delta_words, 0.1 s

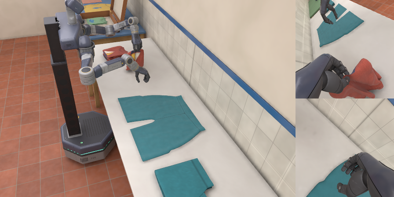R -29 1063 1577, 0 100 0, 91 0 42, 31, tips 15 24 124, 21 70 125, 4 70 125, -13 70 122, -27 72 110. L -96 1019 1970, -5 99 15, -32 -16 94, 0, tips 17 -44 122, 21 -59 125, 3 -55 124, -12 -53 122, -28 -54 109. Base. Camera 1226, 1 62 79, 100 -1 0

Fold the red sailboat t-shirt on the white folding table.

R right 0 open 1t500500500i500500500m500500500r500500500l500500500 L left 2 up 15 away 5 tipnear 2 tipright 1 open 1t500488495i499511496m500504498r500500500l500500500 B500500500
